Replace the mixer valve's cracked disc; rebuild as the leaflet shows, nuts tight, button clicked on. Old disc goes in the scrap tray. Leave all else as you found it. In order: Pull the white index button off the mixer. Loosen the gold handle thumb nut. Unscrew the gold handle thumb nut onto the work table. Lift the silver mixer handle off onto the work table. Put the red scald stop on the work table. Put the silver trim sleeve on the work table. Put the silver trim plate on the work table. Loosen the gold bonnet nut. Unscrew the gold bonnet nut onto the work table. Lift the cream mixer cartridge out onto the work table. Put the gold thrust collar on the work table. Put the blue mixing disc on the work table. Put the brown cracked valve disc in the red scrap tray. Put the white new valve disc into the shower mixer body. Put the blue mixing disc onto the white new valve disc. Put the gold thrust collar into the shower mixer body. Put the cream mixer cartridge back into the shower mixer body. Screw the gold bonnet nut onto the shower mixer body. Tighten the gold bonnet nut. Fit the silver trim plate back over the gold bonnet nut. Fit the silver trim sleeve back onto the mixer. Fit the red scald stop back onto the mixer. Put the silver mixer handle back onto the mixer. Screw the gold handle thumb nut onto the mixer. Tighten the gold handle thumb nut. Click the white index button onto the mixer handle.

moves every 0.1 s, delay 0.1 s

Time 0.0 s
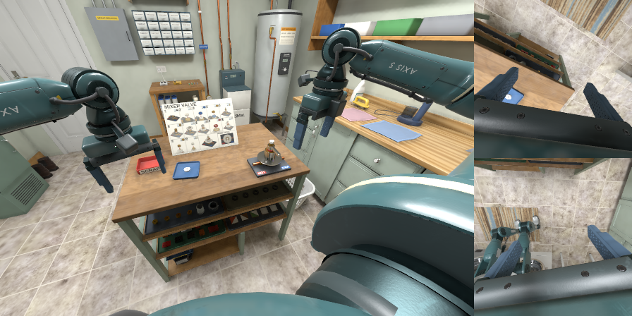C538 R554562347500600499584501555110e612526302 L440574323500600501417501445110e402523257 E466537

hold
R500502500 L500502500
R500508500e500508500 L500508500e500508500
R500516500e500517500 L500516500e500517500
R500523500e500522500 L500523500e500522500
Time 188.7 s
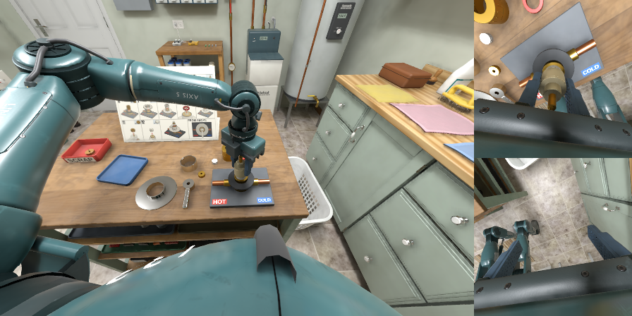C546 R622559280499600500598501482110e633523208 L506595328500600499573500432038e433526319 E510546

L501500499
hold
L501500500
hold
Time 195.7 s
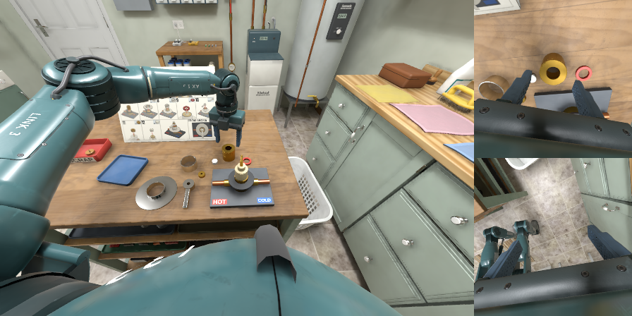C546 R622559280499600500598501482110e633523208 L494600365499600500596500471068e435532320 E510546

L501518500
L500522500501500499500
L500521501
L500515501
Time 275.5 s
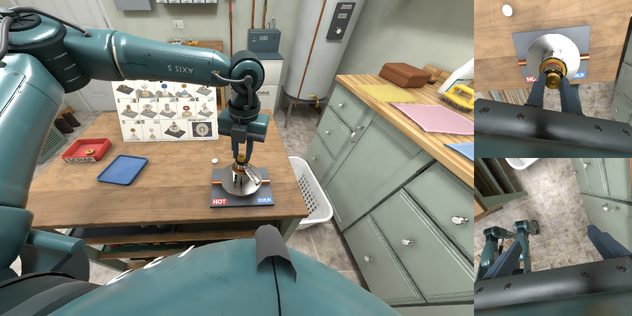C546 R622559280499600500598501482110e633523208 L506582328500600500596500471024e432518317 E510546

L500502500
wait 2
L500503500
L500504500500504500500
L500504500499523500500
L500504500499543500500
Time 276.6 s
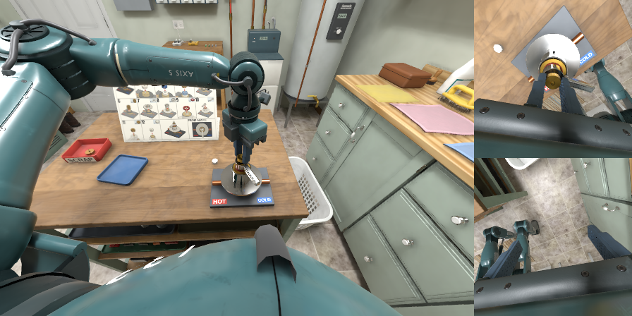C546 R622559280499600500598501482110e633523208 L506582328500600500551500414024e432521318 E510546

L500504500500555500500e500509502
L500504500500555500500e500509502
L500504501499556500500e498506501
L500504501499556499500
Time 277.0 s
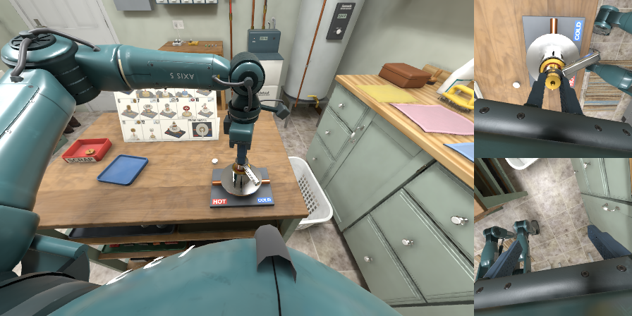C546 R622559280499600500598501482110e633523208 L506582328500600501472500404024e432524319 E510546

L500504501499555499500
L500504501499555500500
L500504501500555500500
L500504501500555499500
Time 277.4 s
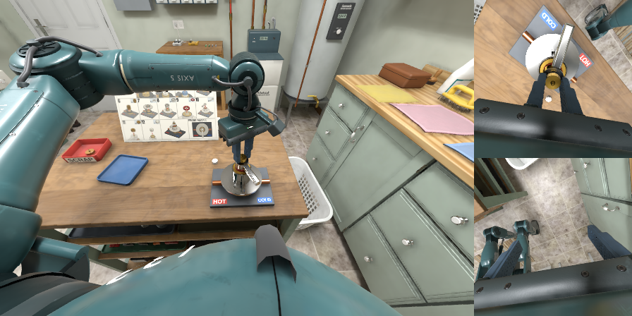C546 R622559280499600500598501482110e633523208 L506582328500600500411500455024e432527319 E510546

L500504502499556499500e500506501
L501504502499556499500e501505501
L501504501500555499500e501506501
L501504501500555499500e501506501
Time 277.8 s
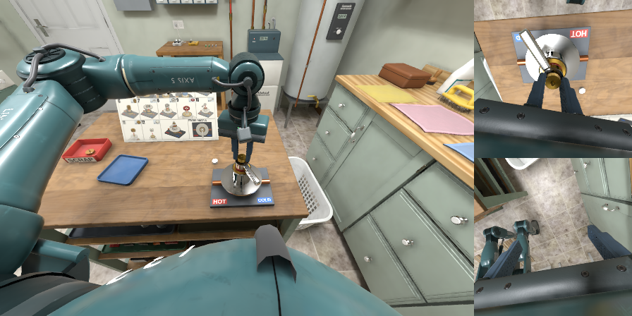C546 R622559280499600500598501482110e633523208 L506583328500600500406500535024e432529320 E510546

L501504501499555499500e501506501
L501504501499552499500e501507501
L501504501499533499500e501506501
Le499502500
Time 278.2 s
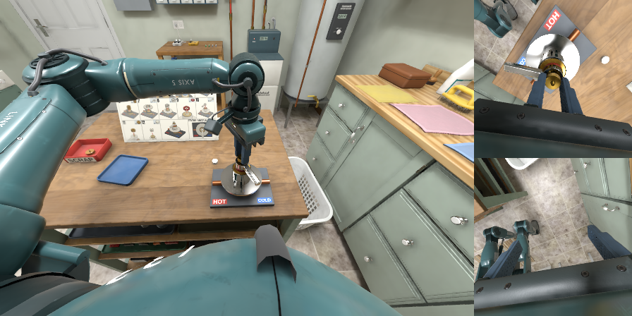C546 R622559280499600500598501482110e633523208 L506583328500600500460499592024e432531320 E510546

hold
L501504501500501499500
hold
hold
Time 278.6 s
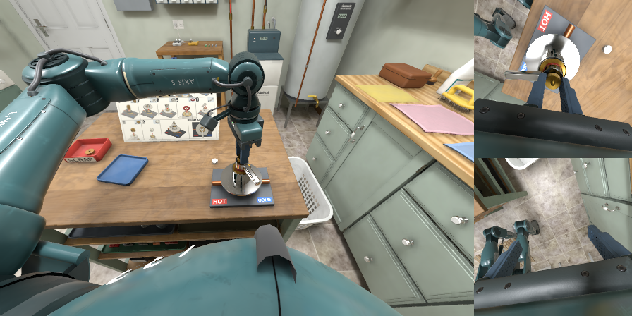C546 R622559280499600500598501482110e633523208 L506582328500600500470500595024e431530320 E510546

L501502501
L501501501499500500511
L501500501
hold
hold
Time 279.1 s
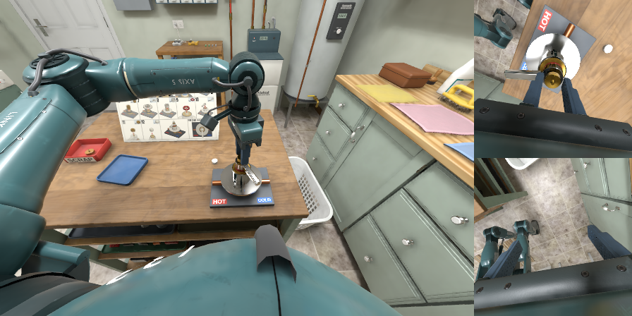C546 R622559280499600500598501482110e633523208 L506582328500600500470500595035e431530319 E510546

L500500500500496500500
L500500500501477500500
L500500500501457500500
L500500500500447500500
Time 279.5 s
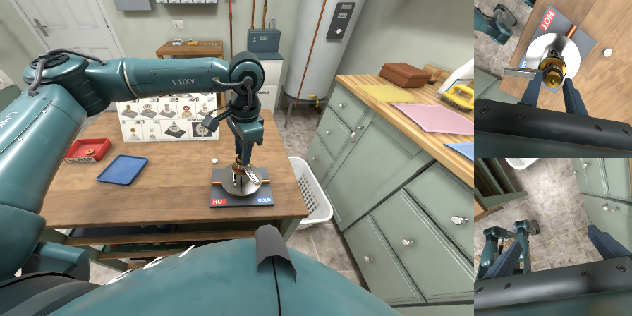C546 R622559280499600500598501482110e633523208 L506582328500600500456500590035e431530319 E510546

L500500500500445500500
L500500500500444501500
L500500500500445501500e500492499
L500500500500445500500
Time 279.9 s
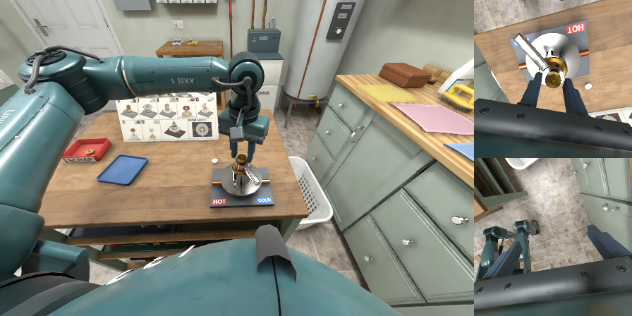C546 R622559280499600500598501482110e633523208 L506582328500600500405500530035e431529319 E510546

L500500500501445500500
L500501500501445501500
L500500500500445500500
L500500500500445500500e499492498
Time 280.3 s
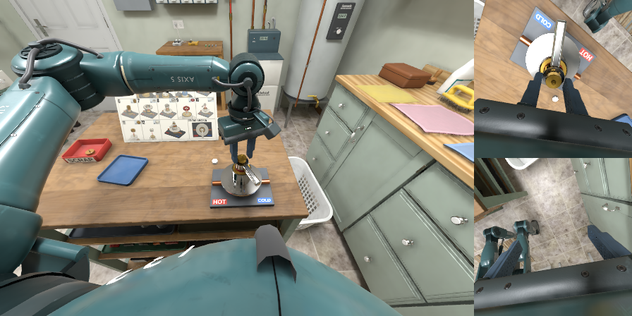C546 R622559280499600500598501482110e633523208 L506583328500600500413500450035e432527319 E510546

L500500500500445501500
L500500500501445501500
L500500500501445500500
L500500500500445500500
